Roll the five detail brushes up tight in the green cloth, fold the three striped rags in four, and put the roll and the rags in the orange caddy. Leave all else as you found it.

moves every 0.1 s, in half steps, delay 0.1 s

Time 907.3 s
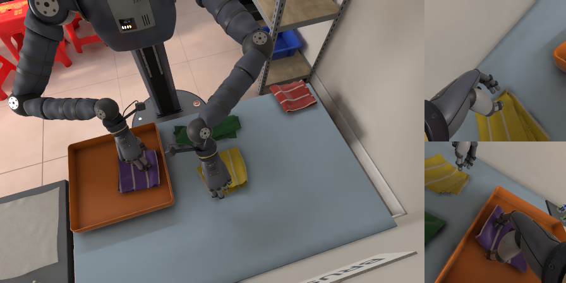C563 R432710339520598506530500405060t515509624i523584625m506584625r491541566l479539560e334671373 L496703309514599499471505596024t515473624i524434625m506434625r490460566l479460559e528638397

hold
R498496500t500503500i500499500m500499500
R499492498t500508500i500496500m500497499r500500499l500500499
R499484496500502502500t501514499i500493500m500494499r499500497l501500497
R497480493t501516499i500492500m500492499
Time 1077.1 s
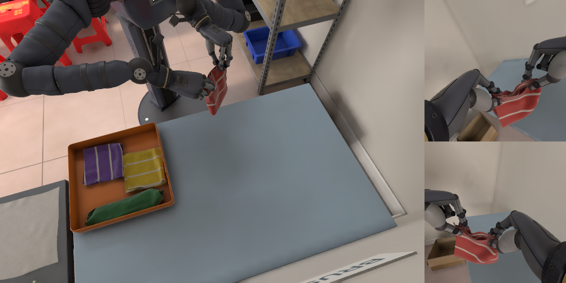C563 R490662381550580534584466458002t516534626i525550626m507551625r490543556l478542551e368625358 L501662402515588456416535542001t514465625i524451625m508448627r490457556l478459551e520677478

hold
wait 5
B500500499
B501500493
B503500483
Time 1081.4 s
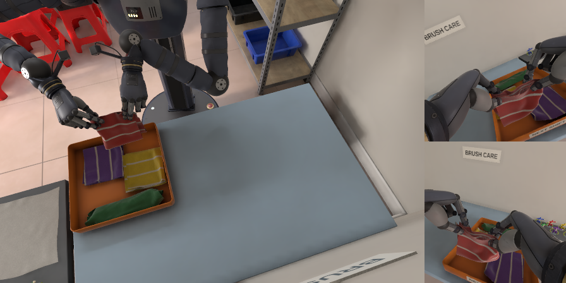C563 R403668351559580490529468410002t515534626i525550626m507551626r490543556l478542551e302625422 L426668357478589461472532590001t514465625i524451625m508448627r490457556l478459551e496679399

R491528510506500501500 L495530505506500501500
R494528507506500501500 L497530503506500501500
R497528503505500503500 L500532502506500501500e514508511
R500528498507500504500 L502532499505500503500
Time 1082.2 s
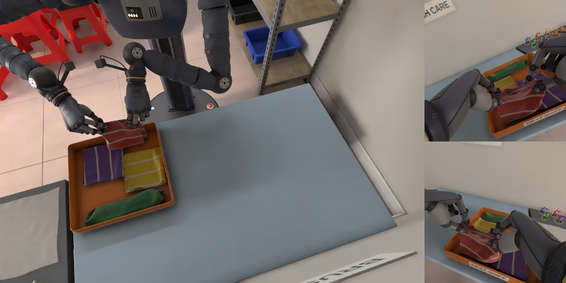C563 R402679352556583498529478407002t515534626i525550626m507551626r490543556l478542551e303628420 L426681356475592470471522593001t514465625i524451625m508448627r490457556l478459551e499683404

R510508467509500504500 L508510473509500504500
R510508465512500503500 L509508471510500502500
R512506466512500503500 L511506470510500502500
R512504466509502504500 L509504469509500504500
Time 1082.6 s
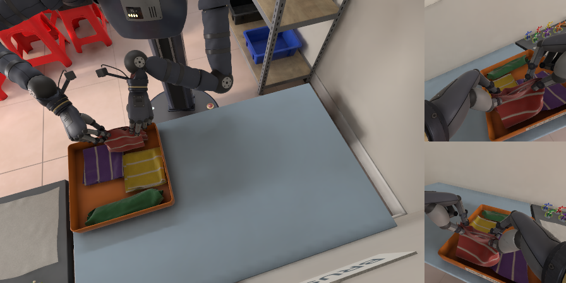C563 R404682346554584505530486406002t514534626i525550626m507551626r490543556l478542551e306628412 L427684351473594477470514594001t514465625i524451625m508448627r490457556l478459551e500683404

R510504467507502504500e519492463 L511504472509500504500e507490487
R510504467509500504500e518488465 L511506472509500504500
R510506467510500502500 L511508470510500502500
R512508468510500502500 L509508471508500502500
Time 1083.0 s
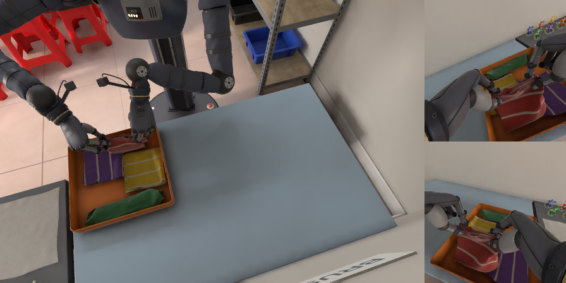C563 R406683338552585511530494405002t514534626i525550626m507551626r490543556l478542551e311627404 L429685345470594484470506595001t514466625i524451625m508448627r490457556l478459551e502681402

R510510467507500504500 L509508471507500504500
R509510469507500504500 L509510471509500504500
R508512473508500502500 L510510474508500502500e507488487
R508510475508500502500 L507508477506500501500e512484484
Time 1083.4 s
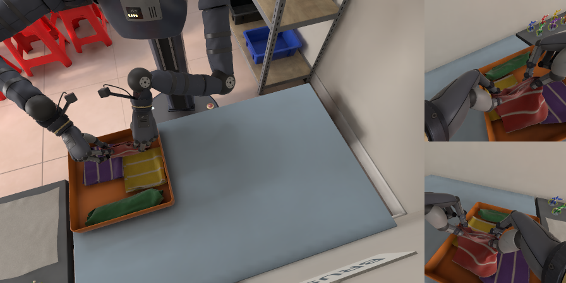C563 R408685332550585516530501405002t514534626i525550626m507551626r490543556l478542551e316627397 L431687338468594491470499595001t514466625i524451625m508448627r490457556l478459551e502680401

R506508483 L506506483506500501500e514486485
R505504489501500502500 L504504491e511488488
hold
L500498500
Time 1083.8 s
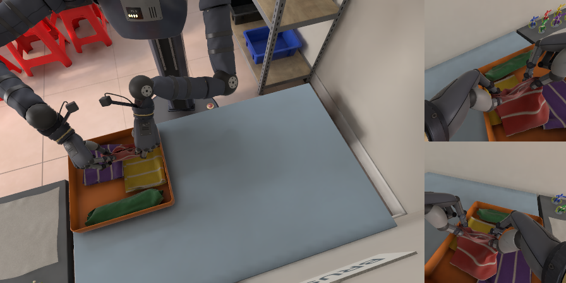C563 R409687328549585520530505405002t514534626i525550626m507551626r490543556l478542551e319628393 L432688335467594495470495595001t514466625i524451625m508448627r490457556l478459551e504677397

L500500500
L500500500
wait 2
R501500496502500500500 L500502498502500500500
R502504492 L501504494
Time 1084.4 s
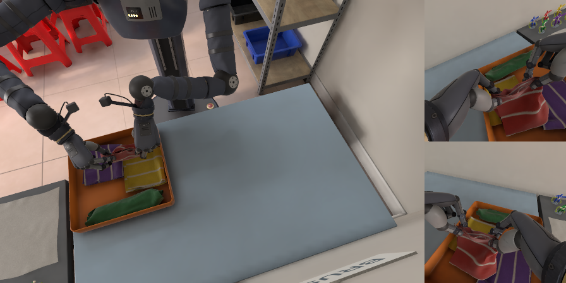C563 R409687328549585520530505405002t514534626i525550626m507551626r490543556l478542551e319628393 L432688334468594495470495595001t514466625i524451625m508448627r490457556l478459551e504677397

R505508487504500501500 L505508489504500501500
R506512483506500499500 L506512483505500503500
R507514479506502501500 L507514477505500503500
R507518477508502502500 L508516475506500501500
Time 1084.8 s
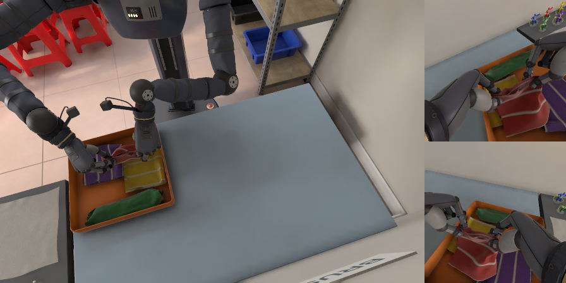C563 R410688325549584522530508405002t514534626i525550626m507551626r490543556l478542551e321629391 L433690332466594498470492595001t514466625i524451625m508448627r490457556l478459551e504677397

R508520475508500502500 L508516475508500502500
R508520473506500501500 L507518477508500502500
R508520475505500503500 L507520477505500503500
R507520477505500503500 L507520477505500503500
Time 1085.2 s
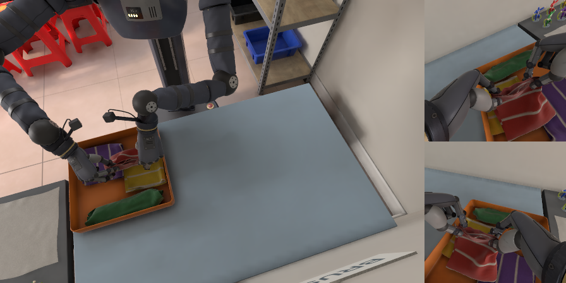C563 R412693320548584527529513405002t514534626i525550626m507551626r490543556l478542551e327631386 L435694327465594503470486594001t514466625i524451625m508448627r490457556l478459551e504676396

R507520479506500501500 L509520478506500501500
R507522479506500501500 L507520479506500501500
R507524479505502503500 L506522481504500501500
R507524479505502503500 L506522481504500501500
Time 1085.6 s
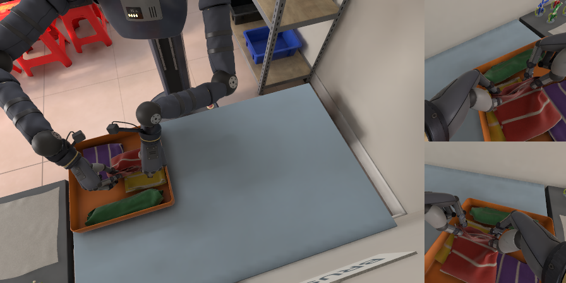C563 R413697315547583531529518406002t514534626i525550626m507551626r490543556l478542551e333634382 L436699322464593507471481594001t514466625i524451625m508448627r490457556l478459551e503675395

R506522483504500501500 L506520483504500501500
R505518487504500501500 L506518485503500503500
R502514490 L505514489
R502508492 L502508492502500500500
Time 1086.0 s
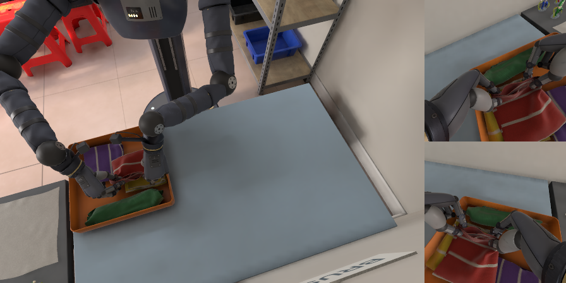C563 R414702311546582534529522407002t514534626i525550626m507551626r490543556l478542551e338637380 L437703319463592510471478593001t514466625i524451625m508448627r490457556l478459551e502674394

hold
hold
hold
R500500500t502520493i497493497m499493496r500500501l500500501 Lt502480493i497507497m498508495r500500501
Rt502510496i498502499m499502498r500498503 Lt501491497i500495501m498499498r500501502l500501501
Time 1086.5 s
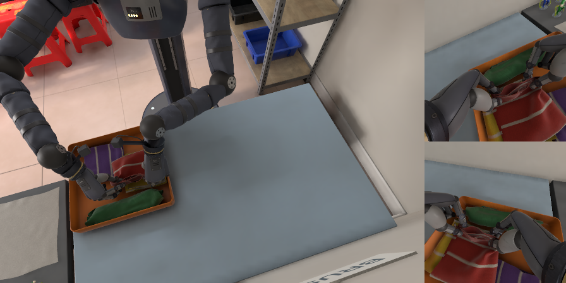C563 R415703310545582534528522407002t514534626i525550626m507551626r490543556l478542551e339638379 L437704318462592511471477593001t514466625i524451625m508448627r490457556l478459551e502674394

Rt501499499i500511501m500511500r500497506l501498505 Lt501502499i500488501m499490499r500502505l501502506
Rt501494499i500515501m500513500r500498509l501497507 Lt501506499i500487500m499487499r500502509l501502507
Rt501491500i499514500m500512501r500499507 Lt501508499i500484499m499487499
Rt500494500i499507499m500506500l500499504 Lt500506500i500490499m500493500l500500504
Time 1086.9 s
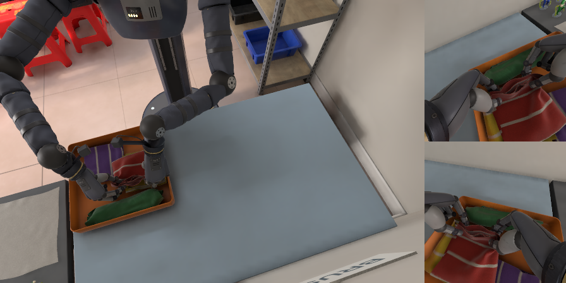C563 R415703310545582534528522407011t515534624i525559626m507560625r490540562l479540555e339638379 L437704318463592511471477593009t515466624i524443626m507440625r490459561l479461556e502674394

Rm500502500 Lt500502500i500496500m500498500
Ri500499500
Ri500499500m500499500 Lm500501500
hold
R502500500 L500502500
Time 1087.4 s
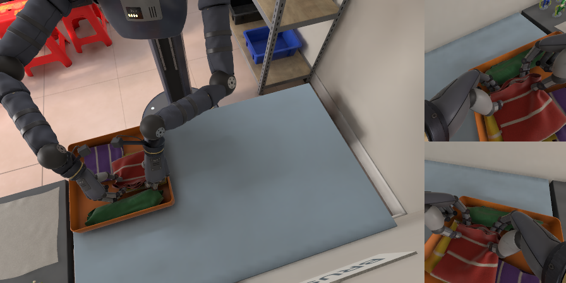C563 R415703310545582534528522407023t515528624i524566626m507566625r490540566l478539559e339638379 L437704318463592511471477593022t515472624i524435625m506434625r490459566l478461560e502674394

hold
hold
R500502500
R502500499
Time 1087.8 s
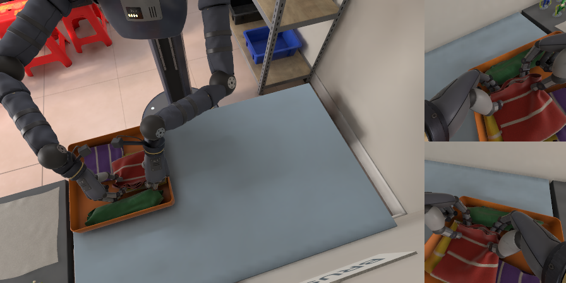C563 R415703310545582534528522407022t515528624i524565625m507565625r490540566l478539559e340638379 L438704318463592511471477593022t515472624i524435625m506434625r490459566l478461560e502674394

R503498497 L501498496
R504494493e508492492 L502496490
R505492489 L503492486
R506490485 L504490484498500500500
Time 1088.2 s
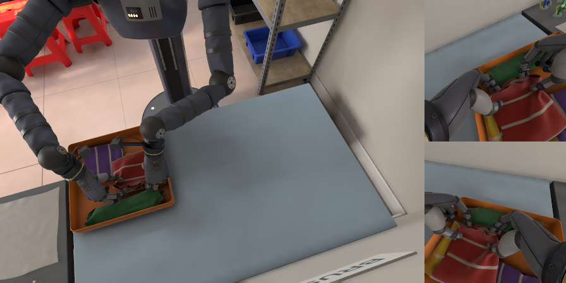C563 R416703309546582534528522407022t515528624i524565625m507565625r490540566l478539559e341637378 L438704316463592511471477593022t515472624i524435625m506434625r490459566l478461560e502674393

R504488482498500500500 L506488485496500499500
R506486483494498499500 L506486483494500499500
R506486483490498498500 L506486483490500498500
R504482484488500497500t500497500i500504500m500504500 L506482485489500495500t500504500i500496500m500496500e510490494
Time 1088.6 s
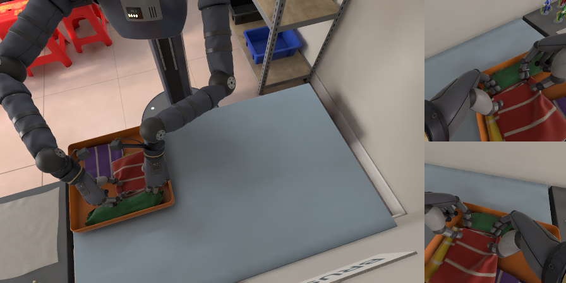C563 R417700305546583532529520406022t515528624i524565625m507565625r490540566l478539559e343637377 L439701312463593508471481594022t515472624i524435625m506434625r490459566l478461560e501672392

R501478486486500497500 L507478487487500495500
R497470487485500494500t500497500 L510470492486500497500
R494466490485500494500 L509466496484500496500
R495464495487500495500 L509464498485500494500
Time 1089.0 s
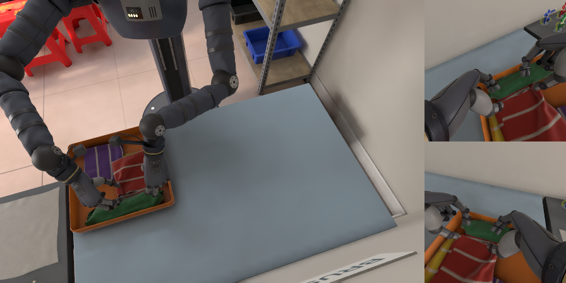C563 R417695302548584523530509405029t515525624i524569625m507569625r490540566l478539559e341636377 L441696310466594499471491595030t515476624i524431625m506431625r490459566l478461560e504671391

R495468495488500497500 L508468500489500495500
R497478497490500498500 L506478499492500498500
R499488498 L502488499496500499500
L500496500498500500500
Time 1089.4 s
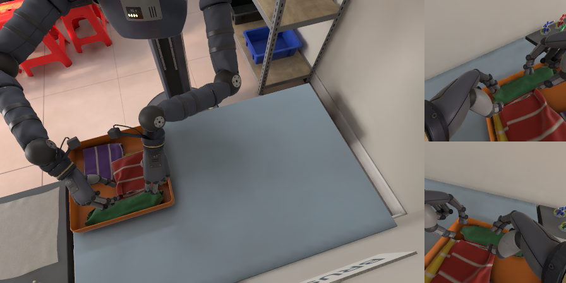C563 R416689301550585516530501405030t515525624i524569625m507569625r490540566l478539559e338634379 L442690309468594491470499596030t515476624i524431625m506430625r490459566l478461560e506670391

hold
R500500500
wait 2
R493494503498500501500t500492500i500508500m500508500 L503494503499500498500t500508500i500492500m500492500
R487484503493500503500t500483500i500516500m500517500 L509486506497500495500t500517500i500483500m500484500
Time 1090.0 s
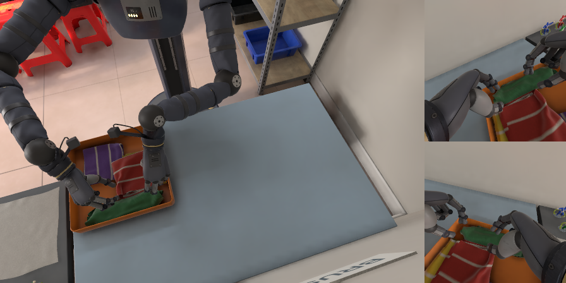C563 R416689300550585516530501405030t515525624i524569625m507569625r490540566l478539559e337634379 L442690309469594490470500596030t515476624i524431625m506430625r490459566l478461560e506670391

R478472507489500504500t500481500i500519500m500519500 L514472511494498492500t500519500i500481500m500482500
R467462511487502505500e463468516 L521462517492498492500
R455454516486502509500 L529456525490500490500m500494500
R446450520483504510500 L534454530491502488500i500499500
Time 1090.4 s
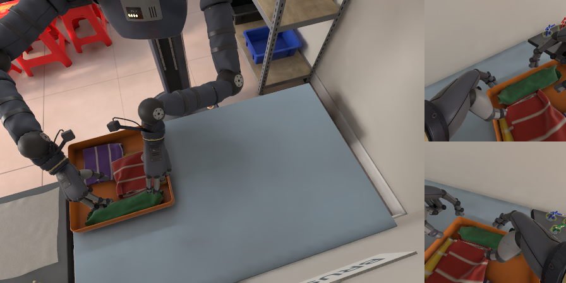C563 R411684301548587510529495405066t515507624i524588626m507588625r490540566l478539559e332630382 L445685311473595486470506595066t515494624i524412626m506413625r490459566l478461560e509670391

R436454528483506510500 L539458538491502488500e542488506
R430460535487508511500 L542464540493502488500
R429468541490508510500 L545472543496504491500
R428476545491510510500 L547480546498506491500
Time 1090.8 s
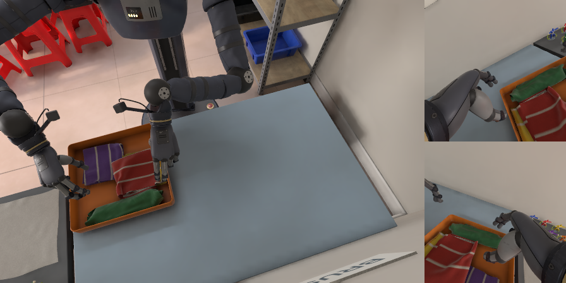C563 R397674307541591497526485405070t515504624i524589625m507589625r490540566l478539559e319623392 L454675318482596479472515595070t515496624i524411626m506411625r490459566l478461560e517668393

R426478545494512509500 L547484546497506493500
R426478546496512509500 L546486548497506493500
R425480548496512509500 L546486548497506493500
R426480546494510509500 L547486546497506493500
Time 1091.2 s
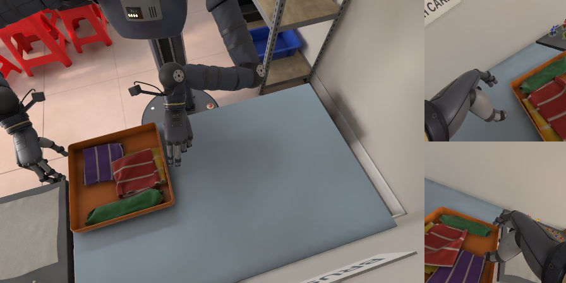C563 R381669316533594489519482403070t515504624i524589625m507589625r490540566l478539559e308620406 L465672328486596477477519595070t515496624i524411626m506411625r490459566l478461560e528668398

R426482546493510511500 L547486546497506493500
R426480546495512511500 L546484548497504493500
R426480546496512509500 L546484548497504493500
R428480545494512509500 L545486545497506493500e555478539
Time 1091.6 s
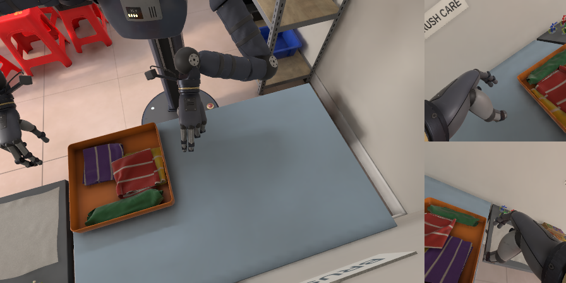C563 R364665326525595482512478403070t515504624i524589625m507589625r490540566l478539559e301618423 L475668339490596475482522596070t515496624i524411626m506411625r490459566l478461560e539666406

R435484540494510509500 L540488540497506493500e549476536
R447486533496508507500 L534490532497504493500e540480532
R462490524499506506500 L525492524
R474492516499504504500 L519494517500502498500
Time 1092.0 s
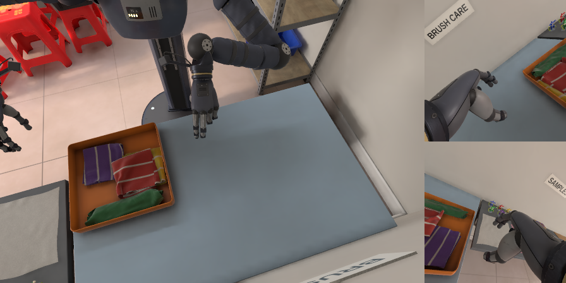C563 R350661335517595476506475403070t515504624i524589625m507589625r490540566l478539559e297617438 L484666347494596473486526596070t515496624i524411626m506411625r490459566l478461560e550662414

R486496509 L510498509
hold
hold
hold
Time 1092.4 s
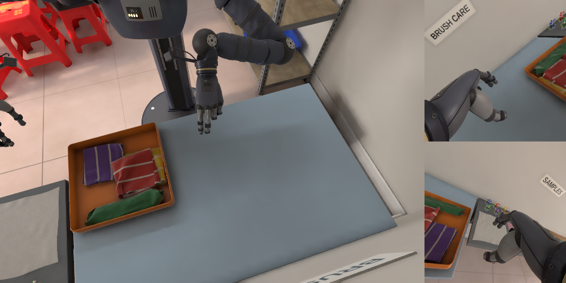C563 R346660338515596475504474404070t515504624i524589625m507589625r490540566l478539559e297616443 L486665350495596473488526596070t515496624i524411626m506411625r490459566l478461560e553660417

hold
R500500500
hold
hold
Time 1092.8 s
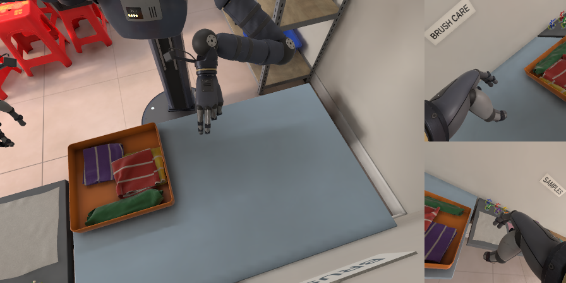C563 R346660337515596475504474403070t515504624i524589625m507589625r490540566l478539559e297616443 L486665350495596474488526596070t515496624i524411626m506411625r490459566l478461560e552660417

hold
hold
hold
hold
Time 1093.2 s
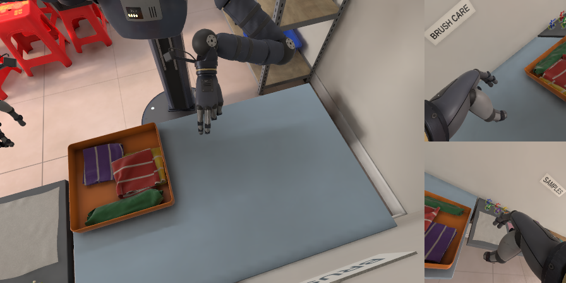C563 R346660337515596475504474403070t515504624i524589625m507589625r490540566l478539559e297616443 L486665350495596474488526596070t515496624i524411626m506411625r490459566l478461560e552660417

done
